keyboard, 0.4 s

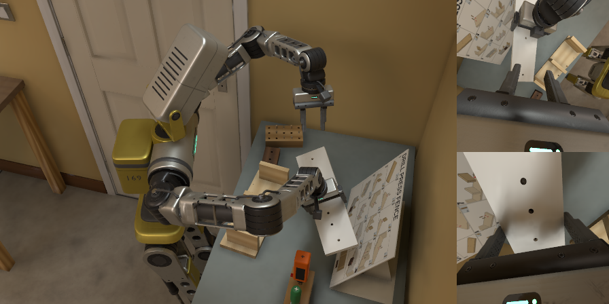R 246 1262 950, 36 91 22, -92 38 -9, 102. L 198 1020 1058, 4 96 -27, -100 3 -5, 44. Base. Camera 1445, -4 73 69, 100 5 0

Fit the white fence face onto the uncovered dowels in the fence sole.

R> d4 r45 s23 i1 q9 l12 x10 L> d19 r25 s65 k6 q14 j5
